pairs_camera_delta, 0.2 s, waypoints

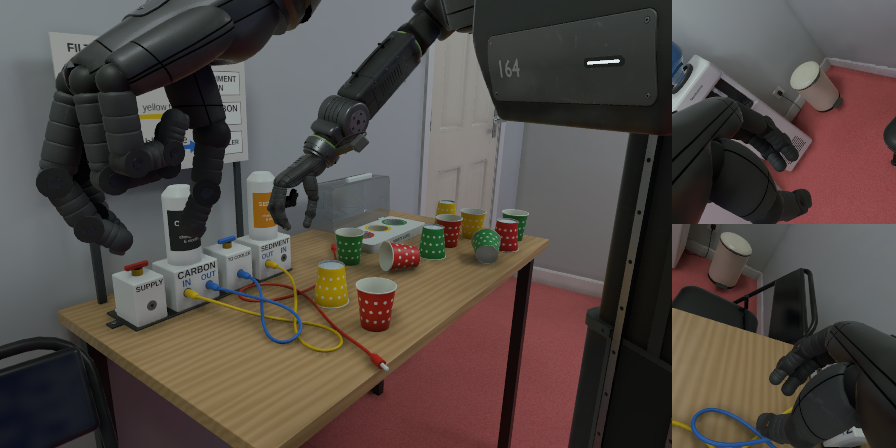R -67 -3 805, 2 99 15, -91 7 -41, 23, tips 13 21 105, 20 58 105, 5 57 105, -8 34 55, -18 33 50. L -90 -2 237, -1 96 27, 85 -14 50, 23, tips 13 -21 104, 20 -57 105, 6 -57 105, -8 -34 55, -18 -33 50. Base. Camera 418, 1 -96 -27

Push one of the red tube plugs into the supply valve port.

R: position x=+37 y=+44 z=-13 rotation rx=-0.3 ry=+0.0 rz=-0.2 thumb thumb_x=+0 thumb_y=+0 thumb_z=+0 index index_x=+0 index_y=+0 index_z=+0 middle middle_x=+0 middle_y=+0 middle_z=+0 ring ring_x=+0 ring_y=+0 ring_z=+0 little little_x=+1 little_y=+0 little_z=+0 | L: position x=+0 y=+0 z=+0 rotation rx=-0.1 ry=-0.6 rz=-0.3 grip=+1 thumb thumb_x=+0 thumb_y=+0 thumb_z=+0 index index_x=+0 index_y=-1 index_z=+0 middle middle_x=+0 middle_y=+1 middle_z=+0 ring ring_x=+0 ring_y=+0 ring_z=+0 little little_x=+0 little_y=+0 little_z=+0 | base forward=+0 left=+0 turn_left=+0.0
